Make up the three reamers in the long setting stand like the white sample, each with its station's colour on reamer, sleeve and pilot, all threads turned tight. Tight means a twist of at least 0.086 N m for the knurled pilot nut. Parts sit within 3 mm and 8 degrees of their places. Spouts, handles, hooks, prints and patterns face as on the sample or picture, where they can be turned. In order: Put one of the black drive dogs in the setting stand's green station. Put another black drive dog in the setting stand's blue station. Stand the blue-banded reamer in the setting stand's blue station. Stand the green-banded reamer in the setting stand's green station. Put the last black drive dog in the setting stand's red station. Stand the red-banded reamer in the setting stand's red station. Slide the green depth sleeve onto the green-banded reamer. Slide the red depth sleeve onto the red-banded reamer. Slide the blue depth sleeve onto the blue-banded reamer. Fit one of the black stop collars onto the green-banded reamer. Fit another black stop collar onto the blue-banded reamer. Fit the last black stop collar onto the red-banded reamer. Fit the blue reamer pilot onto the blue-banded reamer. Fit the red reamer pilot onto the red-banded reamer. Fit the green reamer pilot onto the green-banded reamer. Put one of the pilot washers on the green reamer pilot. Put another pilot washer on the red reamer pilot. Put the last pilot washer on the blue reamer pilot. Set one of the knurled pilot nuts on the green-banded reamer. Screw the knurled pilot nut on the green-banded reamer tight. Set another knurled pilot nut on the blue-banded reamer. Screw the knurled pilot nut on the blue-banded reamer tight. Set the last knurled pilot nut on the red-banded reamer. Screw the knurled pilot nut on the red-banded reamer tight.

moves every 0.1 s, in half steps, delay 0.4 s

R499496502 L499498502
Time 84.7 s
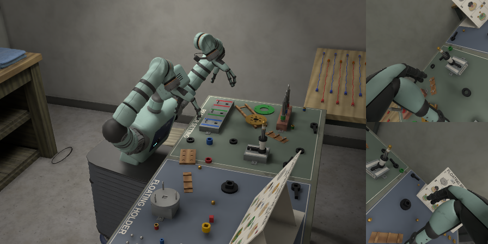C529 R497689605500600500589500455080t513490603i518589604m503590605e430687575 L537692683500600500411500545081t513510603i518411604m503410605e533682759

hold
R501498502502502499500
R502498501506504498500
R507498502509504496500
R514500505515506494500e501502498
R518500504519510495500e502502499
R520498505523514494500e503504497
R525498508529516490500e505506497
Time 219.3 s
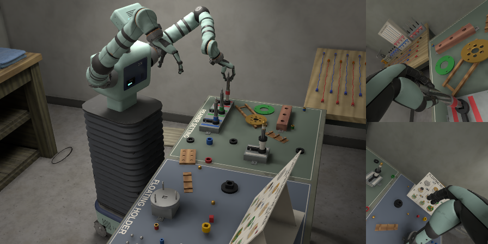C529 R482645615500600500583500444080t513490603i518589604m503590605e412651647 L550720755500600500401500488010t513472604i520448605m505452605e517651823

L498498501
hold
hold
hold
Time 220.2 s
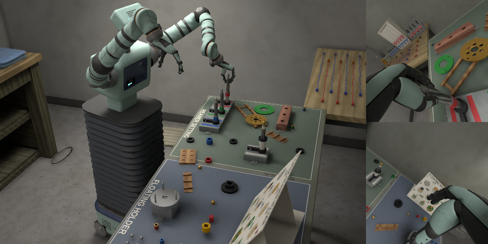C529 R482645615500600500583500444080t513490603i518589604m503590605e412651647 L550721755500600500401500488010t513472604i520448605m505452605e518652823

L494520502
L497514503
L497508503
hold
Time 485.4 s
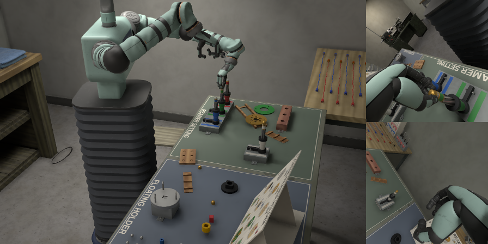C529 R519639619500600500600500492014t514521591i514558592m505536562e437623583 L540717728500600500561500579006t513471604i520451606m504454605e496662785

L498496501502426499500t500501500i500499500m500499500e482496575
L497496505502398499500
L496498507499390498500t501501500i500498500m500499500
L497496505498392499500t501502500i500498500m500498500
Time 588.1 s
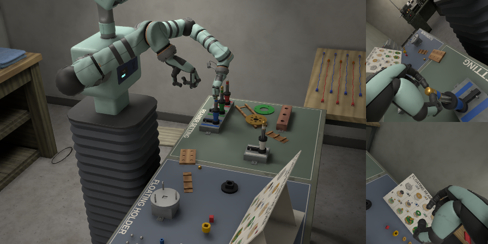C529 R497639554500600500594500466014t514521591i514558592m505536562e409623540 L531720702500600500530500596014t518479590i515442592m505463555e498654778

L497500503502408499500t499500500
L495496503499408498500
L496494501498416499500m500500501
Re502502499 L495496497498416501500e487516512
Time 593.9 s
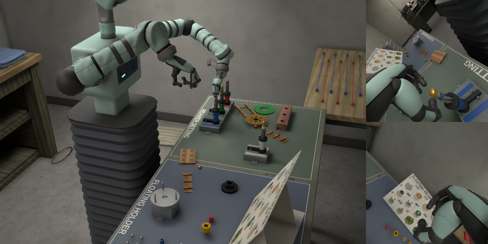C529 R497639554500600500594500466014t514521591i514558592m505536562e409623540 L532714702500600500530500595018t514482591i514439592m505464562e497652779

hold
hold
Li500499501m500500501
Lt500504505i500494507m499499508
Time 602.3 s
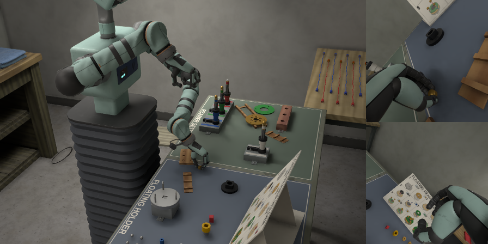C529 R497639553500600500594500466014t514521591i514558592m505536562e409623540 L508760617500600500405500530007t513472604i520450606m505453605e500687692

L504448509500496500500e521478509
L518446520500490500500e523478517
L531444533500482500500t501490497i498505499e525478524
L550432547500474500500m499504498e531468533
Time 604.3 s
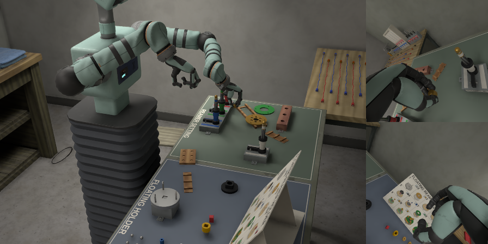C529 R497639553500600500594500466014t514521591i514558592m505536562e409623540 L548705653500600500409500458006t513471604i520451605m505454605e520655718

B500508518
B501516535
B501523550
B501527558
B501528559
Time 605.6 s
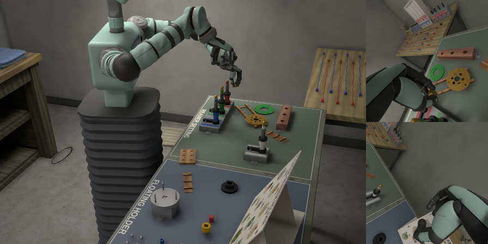C529 R530638598500600499600500492014t514521591i514558592m505536562e449623560 L553705707500600499424499436007t513471604i520451606m505453605e509654761

B508526559
B507524553
B506518541
B503510523
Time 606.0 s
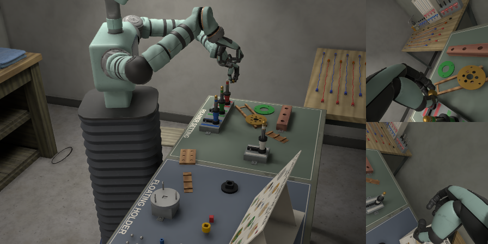C529 R543639614500600501600500504014t514521591i514558592m505536562e471623574 L552704725500600501432501427007t513471604i520451605m505453605e500655781

Lt500491497i499507497
L497494482502498499500
hold
hold
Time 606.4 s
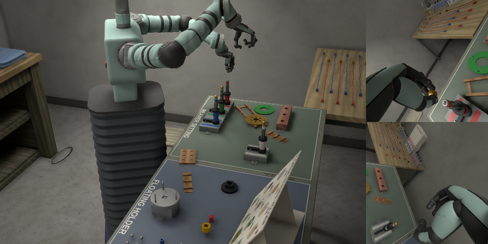C529 R555638645500600499598500517014t514521591i514558592m505536562e485623586 L550705756500600499442499418007t513471604i520451606m505453605e493654796

hold
hold
hold
hold
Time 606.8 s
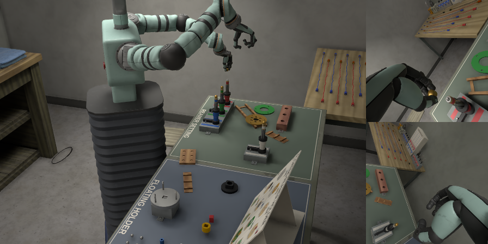C529 R555639642500600501598499519014t514521591i514558592m505536562e487623588 L548704754500600501444501417006t512471604i521452605m505453605e492655797

hold
hold
L499512496t502491497i498506498
L501528496
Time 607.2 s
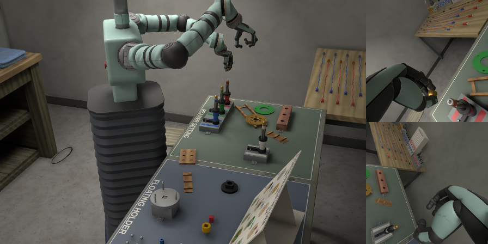C529 R556638645500600500598500519014t514521591i514558592m505536562e487623588 L549705756500600500444500417006t512471604i521452605m505453605e492654797

L501532496
L499530496
L497516497
L497502497
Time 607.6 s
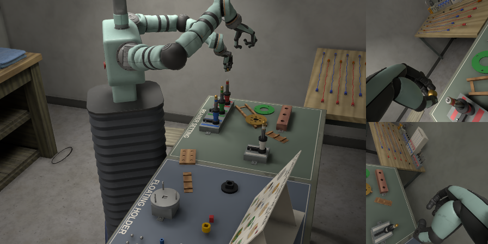C529 R555639643500600500598500519014t514521591i514558592m505536562e487623588 L549707754500600500444500417006t512471604i520452605m505453605e492657796

hold
hold
L495502505
L496506507
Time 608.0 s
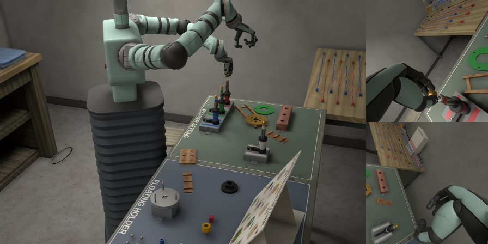C529 R556639644500600500598500519014t514521591i514558592m505536562e487623588 L549712753500600500444500417007t513471604i520451605m505453605e492659794

L496508507
L496510507
L495512505
L496510501
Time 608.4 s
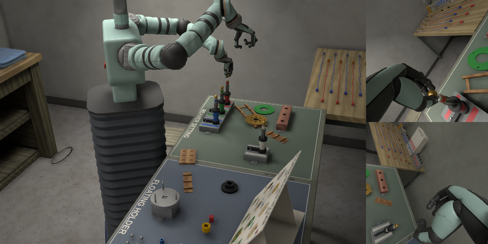C529 R555639644500600500598500519014t514521591i514558592m505536562e487623588 L549713753500600500444500417007t513471604i520451605m505453605e492660795

L496504501
hold
hold
hold
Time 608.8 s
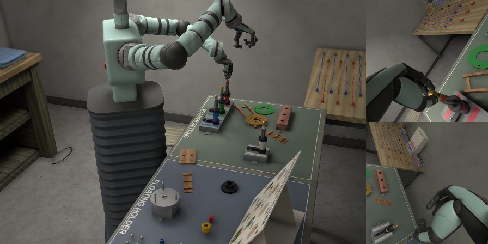C529 R555639644500600500598500519014t514521591i514558592m505536562e487623588 L549715754500600500444500417007t513471604i520451605m505453605e491661795

L496498501500548500500t502489496i498508497m500504498
L496498501500594500500t502488496
L497498503500610500500
L497498505500612500500t500488496
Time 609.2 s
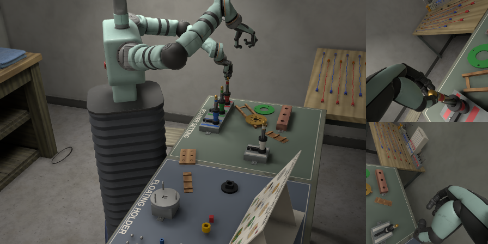C529 R555639644500600500598500519014t514521591i514558592m505536562e487623588 L549716754500600500444500417007t513471604i520451605m505453605e491662795

L497498503498612501500m500503499
L498498501498612501500e463482549
L498498501498610501500
L499498502498608499500
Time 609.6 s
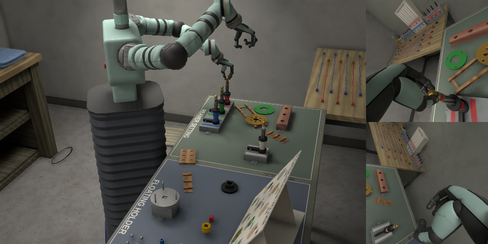C529 R555638644500600500598500519014t514521591i514558592m505536562e487623588 L549716754499600501402499478006t514471604i519451605m505454604e481665810

L501498504498608499500
L501498502498610501500
L500496500498610501500
L498496499498612499500
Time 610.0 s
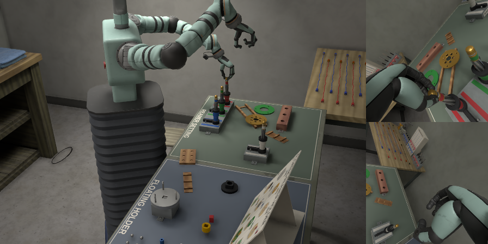C529 R555639644500600500598500519014t514521591i514558592m505536562e487623588 L548716754499600501418498557006t514471604i519451605m505454605e476661817

L498496499498612501500t498488496
L498496499498602501500t499491497i499507497
L498496499500528500500t500496499i500503499m500501500
L496496499502442499500t501500500i500499500m500499500
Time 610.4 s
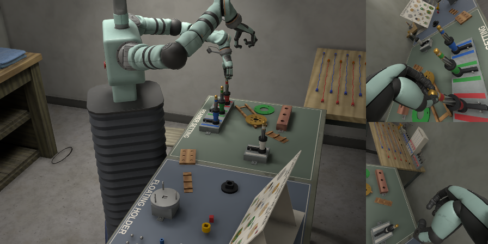C529 R555639644500600500598500519014t514521591i514558592m505536562e487623588 L549716755500600501487499599006t514471604i519451605m505454605e482665808

L493496504502398499500t501501500
L494498508500388500500t501502500i499498500m500498500
L495498505499390498500t501502500i500498500m500498500e465470555
L498498501499392498500t501503500i500496500m500496500
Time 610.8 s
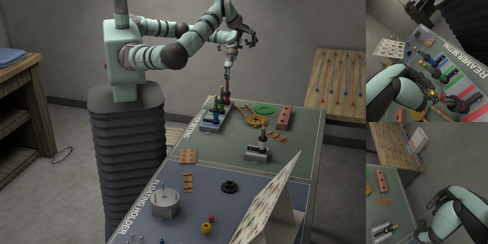C529 R556639643500600500598500519014t514521591i514558592m505536562e487623588 L549716754500600501507499600008t513472604i520451605m505453605e485666803

L499498496498396499500
L498498494498396499500t500501500m500496500
L499496496499394498500
L498494501499390498500
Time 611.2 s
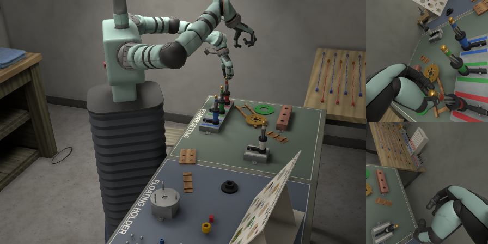C529 R555638644500600500598500519014t514521591i514558592m505536562e487623588 L548717755500600502431498573013t514475604i519448605m505451605e477660816

L499494502499388498500t500499500
L499496502501388498500t498499500i501501500m500501500
L499496502502388499500t498496500i501505500m500505500e554496422
L498496501502390501500t499496500
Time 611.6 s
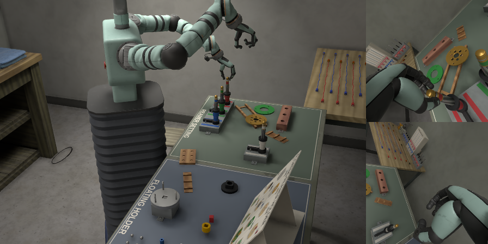C529 R556639644500600500598500519014t514521591i514558592m505536562e487623588 L548717754499600500400499501017t514476604i519445605m505447605e479660813

L500496500502422501500t500496500i500505500m501505500
L500494500t500496500i500505500m501505500
L497494503502526499500t500501500i499500500m500505500
L495496503500576500500t500496499i499502499m500502499
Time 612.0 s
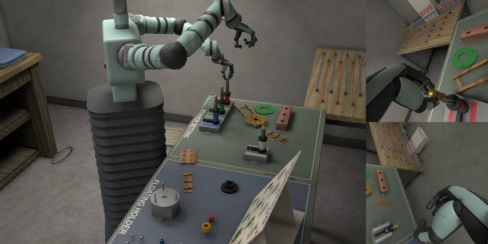C529 R555639644500600500598500519014t514521591i514558592m505536562e487623588 L549716755500600499432499427011t513473604i520449605m505450605e490660799

L495496505500602500500t501490497i499504498m499502498
L495496503500610500500t501484495i499507497m499503497
L496498501500612500500t501487495m499504497e453494564
L498498501500614500500t501488496i498509497m500504498
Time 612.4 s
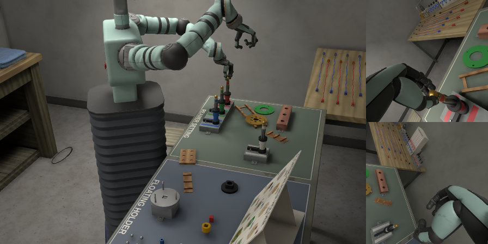C529 R556639643500600500598500519014t514521591i514558592m505536562e487623588 L549716754500600500423500436009t513474605i520450606m505454606e488661801

L500496500498612501500i498510497
L500496500498608501500i498511497m500501500
L501496502498604501500
L501496504498604501500
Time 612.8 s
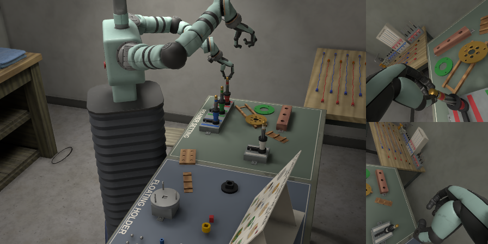C529 R555638644500600500598500519014t514521591i514558592m505536562e487623588 L548716754500600501401499514004t512469604i521449606m505457603e479660814

L501496502498606501500
L498496499496610501500
L498496499498612501500
L498496499500612500500
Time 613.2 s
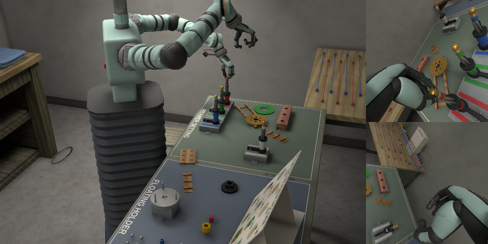C529 R555639644500600500598500519014t514521591i514558592m505536562e487623588 L549716755499600502433498574004t512469604i521450606m505457603e477658816

L498494499500586500500
L498494499500542500500
hold
Lt503488496i497512495m501501500
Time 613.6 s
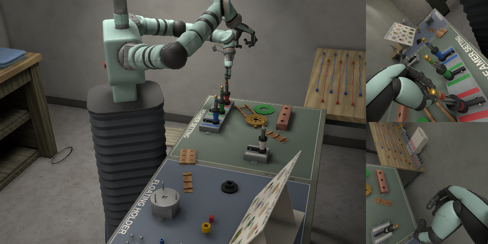C529 R556639644500600500598500519014t514521591i514558592m505536562e487623588 L549716755500600500521500598004t512469604i521450606m505457603e488664800

hold
hold
hold
Li498511496m500500501
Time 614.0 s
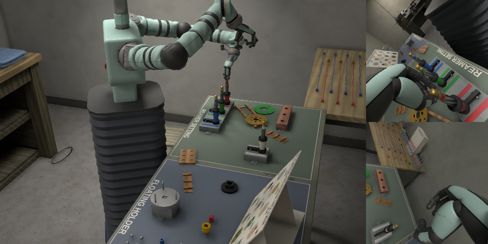C529 R556639643500600500598500519014t514521591i514558592m505536562e486623588 L549716754500600500538500592004t512469604i521450606m505457604e491664794

L496496499500492500500t502490497i498508497
L496496501500454500500t501497499i499503499m499500500
L497496503501412498500t500501500i500499500m500500499
L495496505501392498500t500501500i500499500m500499499e443494591
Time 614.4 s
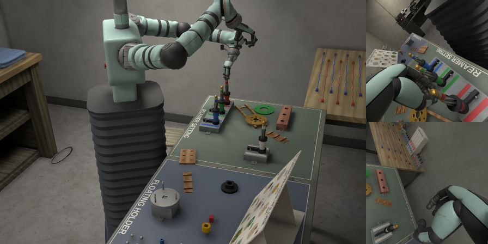C529 R556639644500600500598500519014t514521591i514558592m505536562e487623588 L549716754500600500538500592004t512470604i520450606m506457604e491664794

L495496505499388498500t500502500i500498500m501498500
L497496503498392499500t501502500i500498500m500497500
L498496499498398499500t501505500i500495500m500492501
L497498495498400499500t501505500i500497500m500491501e490472517
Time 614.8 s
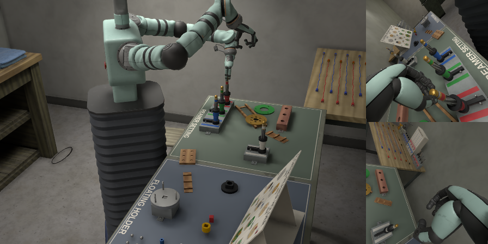C529 R556639643500600500598500519014t514521591i514558592m505536562e487623588 L549716754500600502495498600006t512471604i520449606m505456604e486665804

L497498495498400499500t500503500m500492501e498506501
L498496499499396498500t500501500
L499496502499392498500
L501496502499388498500
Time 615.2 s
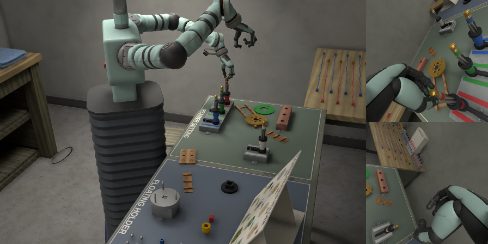C529 R555638644500600500598500519014t514521591i514558592m505536562e487623588 L549716755499600501419499559016t512476604i520445606m505450604e477656817

L501496502502388499500i500502499
L499496502502388499500t500495500i500507499m500504500
L498496501502388499500
L498496499504418501500m500504500
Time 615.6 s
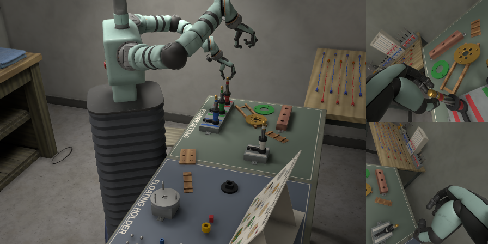C529 R555639644500600500598500519014t514521591i514558592m505536562e487623588 L549716754499600499402499482019t512477604i520444606m505445605e482660811

L498496501504464501500t500496500i500504500m500505500
L497498503502520499500t500501500i500499500
L495498503500572500500
L493498506499602502500t501495498i499502499m500501499
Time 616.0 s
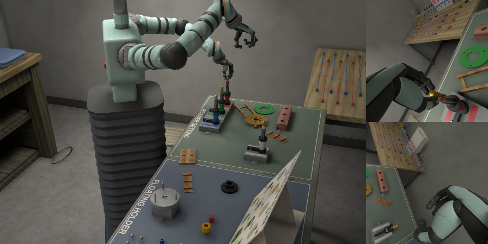C529 R556639644500600500598500519014t514521591i514558592m505536562e487623588 L549716754500600500440500420011t512473604i520450605m505449605e491660796

L495498505498610501500t501489497i499505499m500503498e453500572
L499498502500612500500t502485496i498508498m499504498
L498498501500614500500t501488496m499504498
L498498501498612501500i498510497
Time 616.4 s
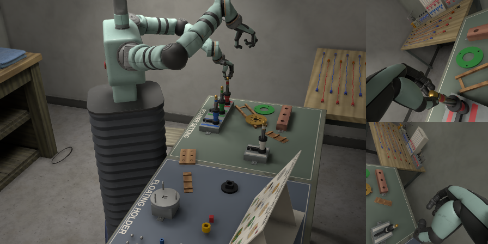C529 R555639644500600500598500519014t514521591i514558592m505536562e487623588 L549716754499600500413500451010t512473604i520450605m506452605e486662805

L498498501498608501500t501489497
L501496502498606501500i498511496
L501496504498604501500
L501496502498606499500
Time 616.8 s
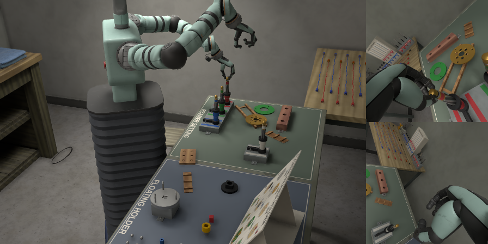C529 R555639644500600500598500519014t514521591i514558592m505536562e487623588 L548716754499600501405499532005t513470604i520449606m505455603e477659816

L500496500496610499500
L499496498498612501500
L497496497500610500500
L498496499500568500500t501493498i499505498m500501500
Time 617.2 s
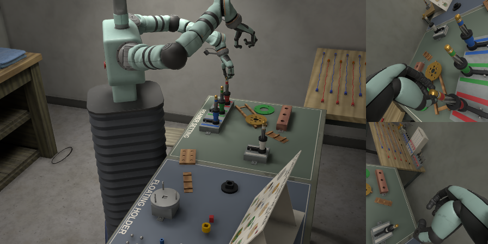C529 R555639644500600500598500519014t514521591i514558592m505536562e487623588 L549716755500600502457498590005t512470604i520450606m505455603e479662813

L498496499500482500500t500499500i500501500m501500500
L495496503502416499500t500501500i500499500m500499500
L494496508502392499500t500502500i500499500m500498500
L494498508500388500500t501502500i500498500m500498500e459470565
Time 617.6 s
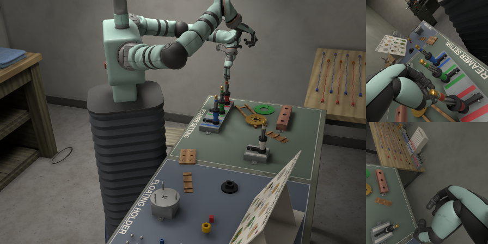C529 R556639644500600500598500519014t514521591i514558592m505536562e487623588 L549716754500600500526500596005t512470604i520450606m505455603e489664798

L497498503499392498500t501503500i500497500m500497500e471456547
L497498497499398498500t501504500i500496500m500494501
L498498494498400499500m500494501e492490510
L499496496499400498500m500495501e501518496
